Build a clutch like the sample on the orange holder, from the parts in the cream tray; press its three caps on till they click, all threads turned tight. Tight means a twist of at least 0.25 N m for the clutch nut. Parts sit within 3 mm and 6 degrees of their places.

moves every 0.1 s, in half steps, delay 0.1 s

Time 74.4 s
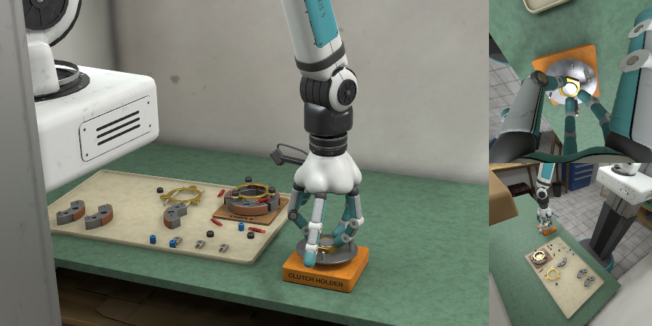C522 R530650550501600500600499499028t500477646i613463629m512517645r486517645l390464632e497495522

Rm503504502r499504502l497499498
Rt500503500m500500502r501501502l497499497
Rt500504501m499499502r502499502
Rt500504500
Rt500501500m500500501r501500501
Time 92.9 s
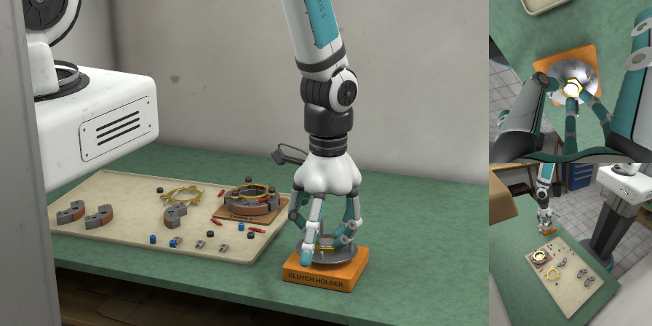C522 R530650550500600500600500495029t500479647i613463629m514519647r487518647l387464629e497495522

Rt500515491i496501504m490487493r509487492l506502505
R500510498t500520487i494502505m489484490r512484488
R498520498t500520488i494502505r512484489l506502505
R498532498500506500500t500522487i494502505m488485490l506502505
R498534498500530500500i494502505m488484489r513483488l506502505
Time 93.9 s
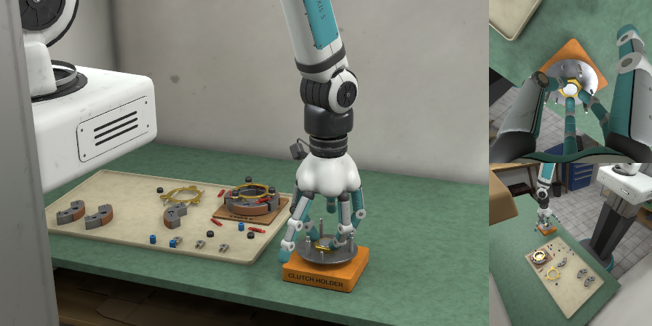C522 R530650550500600501587500450027t500478646i598468641m512517646r487517646l403469641e498496522

R498532500500524502500i494502503l506502503
R498532498500510500500i495502503
hold
hold
R498512498r513483489l501500500
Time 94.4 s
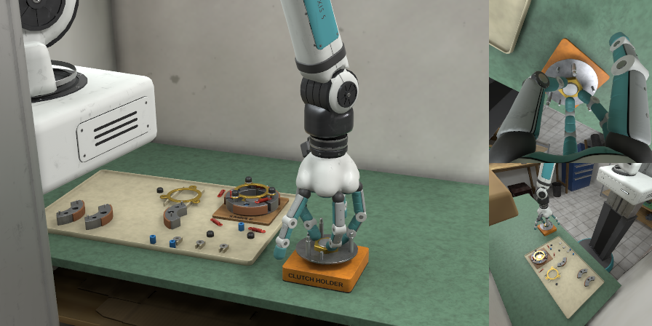C522 R530650550500600501578500438027t500479646i590471645m512518646r486517646l410471645e498496522

R498494498498496500500t500517491i505498497m491487493r510487492l495498497
R498490500500466500500t500507497i516495490m497495498r504495498l487496492
R498490498500434500500t500499500i517495489m501501500r500501500l479493486
R498490498500422500500t500497501i515495490m502501500r500502500l484495489
R498496498502424500500i511496491m503502501l488496491
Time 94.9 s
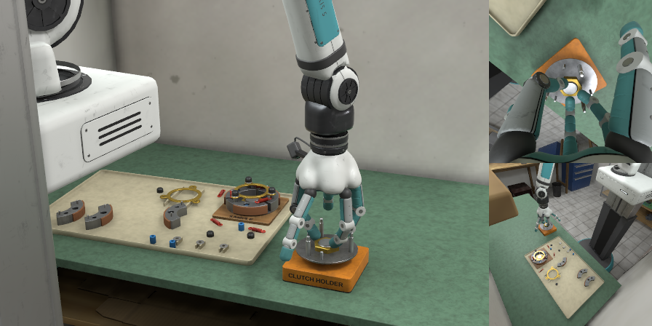C522 R530649550500600499594500467025t500480645i604466637m512517646r487516646l395466636e497495521

R500508498502452500500m502501501
R500514498
R498510498
R496510497
Rm501502501
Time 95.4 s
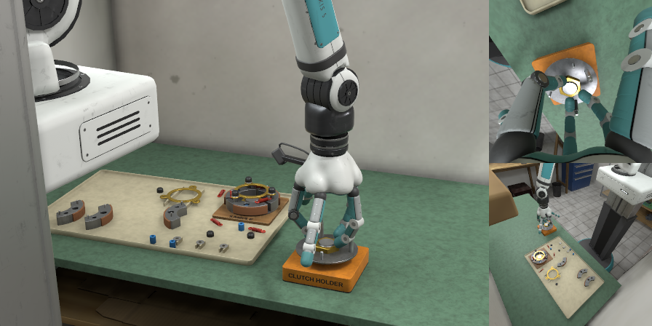C522 R531650550500600500600500495029t500476647i612463629m513517646r486517646l387463629e497495521

Rr500503502
Rt500502500m500501502r501502502
Rt500506499m498498501r503499501
Rt500506500
Rm498498501r503498501
Rt500508496i498501502m497496498r504497498l501500501
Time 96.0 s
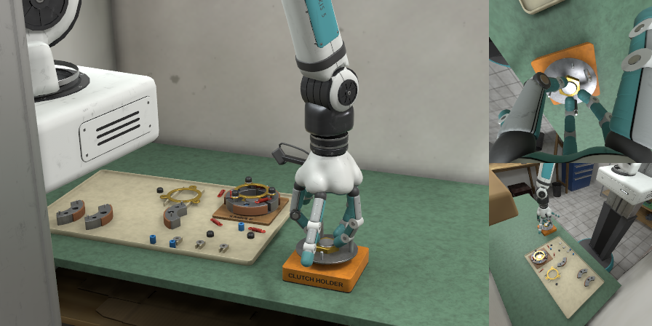C522 R531650550501600500600499495024t500479647i612463629m512516646r487516646l387463629e497495522

Rt500514491i495502505m494491494r507491494l504501504
R496512497t500515490i494502505m494491493l507502506
R499520496t500512493i494502505m496495496r504494496l507503506
R499530496500506500500t500513493i494502505m496494496r505493496l506502505
R499532496500536500500t500516490i494502505m494492494r507491494l506502505
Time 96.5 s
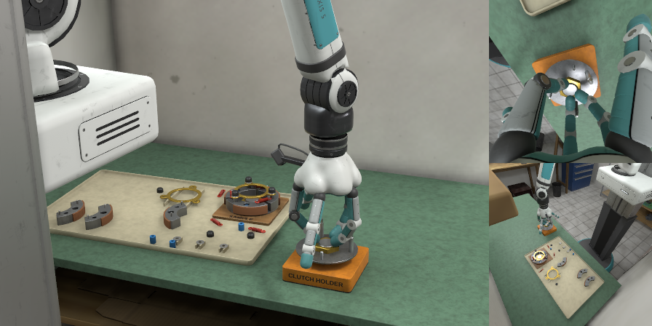C522 R530651550500600500600500496018t500482645i607465635m509513644r490514644l393465634e498496522

R499532496498568500500t500519489i494502505m492489493r508488493l506502505
R499532496498576500500t500520488m491489492r508487492l506502504
R499530496500572500500l503501502
R499530496500564502500
R499530496498552502500l503501501
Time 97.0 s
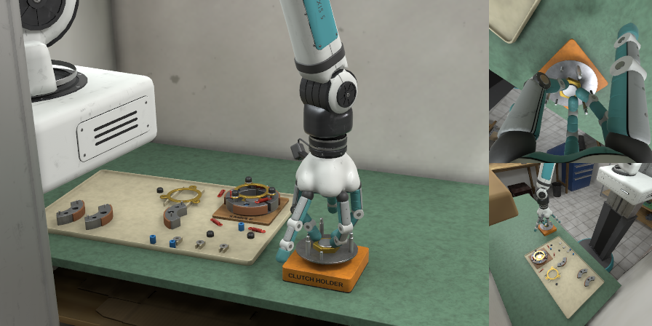C522 R530651551500600501584500446019t500482644i600467640m513509643r494518643l401468641e498496522

R497530495498532500500
hold
Rl505502503
Rl506502503
R499526494498500502500t500518489m488493493r503484493
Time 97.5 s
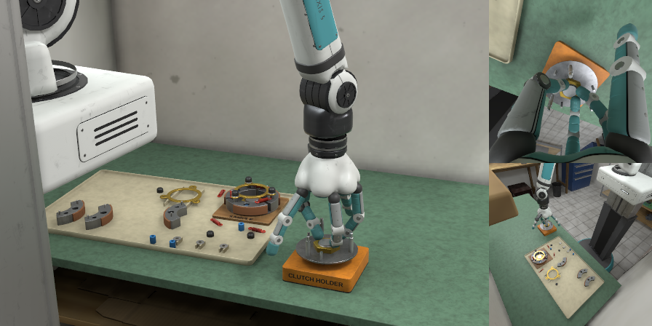C522 R530651551500600501569500428019t500483644i600468640m515507642r497519642l405469642e498496522

R499508494498488502500t500512493i503499497m491497496r500488496l497499498
R497486493500476500500t500500499i505498496m498506501r494497501l485495491
R497464493500482500500t500491502i511496491m503513504r490505504l483494489
R497448493t500488503i510497492m505514504r489506503
R497454495i508498493m504511503r492506503l490497491
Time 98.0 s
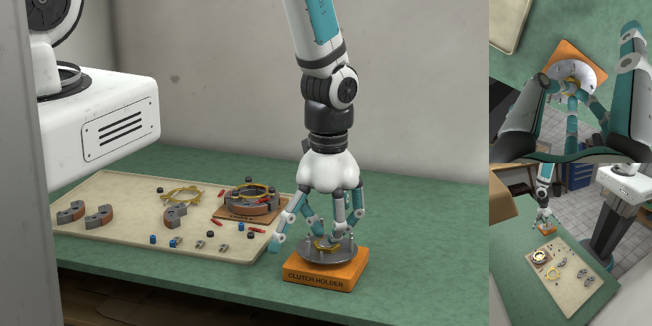C522 R530648550500600500578500437020t500482643i604466636m512512643r492517644l398467638e496493521

R498470498t500496501l493498494
R500486500
hold
hold
R498498498
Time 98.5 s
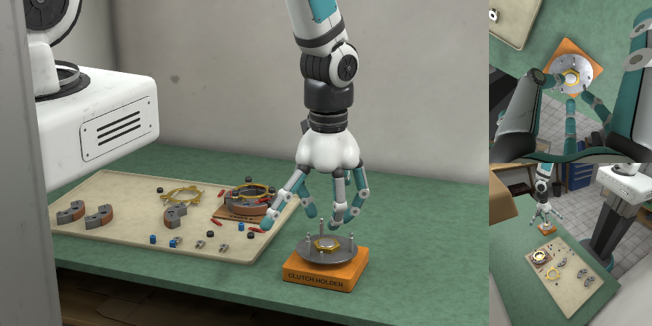C522 R530640550500600500578500437040t500472646i612464630m516523646r484522647l387463629e494488519

R498500498500496500500t500502500m500499500r501499500
R500508498500484500500t500505500m498496500r502497500
R500518498500472500500t500504500
R500524498500466500500t500502499m499499499r501498499
R500524500500464500500t500507497i497501503m496495498r504494497l503501503
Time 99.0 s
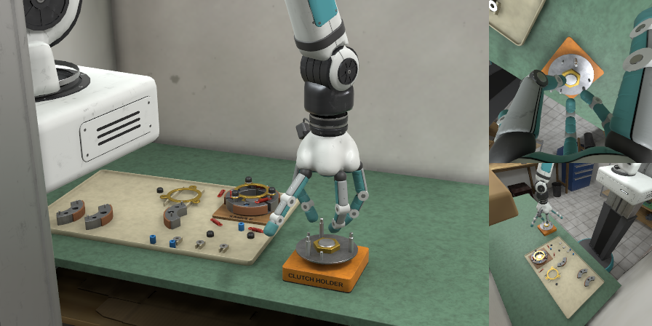C522 R530643550500600500584500447034t500476647i612464630m515520646r485520647l387463629e495489519

R498522498500464500500t500501500i501500500m500500501r500499500l500500501
R498520498500464500500t500504499i499500501m498497499r502497499l502501502
R498518498502466500500t500506497i496501504m496495497r504495498l504501504
R500514500502466500500t500497501i501499499m500500501r499501501l499500499
R500512498500472498500t500495502i503499497r498503502
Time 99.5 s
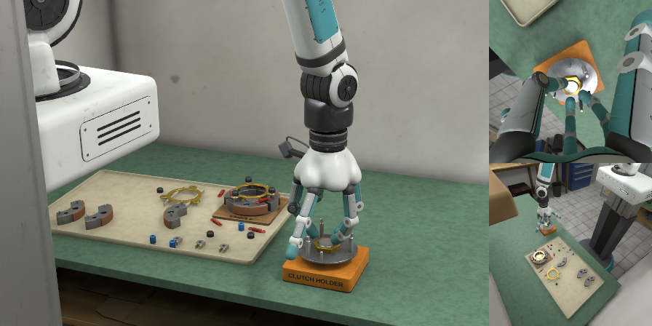C522 R530649550500600500598500478024t500481644i610464632m512517645r488516645l390464632e497494521

R498512498500480500500
R498508498500490500500m502503501
hold
Rt500497502m504503502r499504502
Rm504503502r499505502
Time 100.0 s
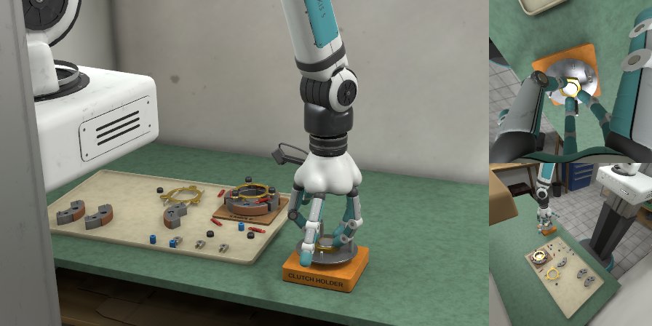C522 R530650550500600500600500494026t500478645i613463629m512517645r487516645l387464629e497495522

Rt500498502m502501502r500503502
Rt500502501m499498501r502499501
R498508498500500500500t500503501
Rt500499500m501500500r500501500
Rt500508496i497501502m496494497r505494497l503501502
Rt500515492i494502505m492488493r509489493l506502505
R497510495t500520488i494502505m489485490r512485490l506502505
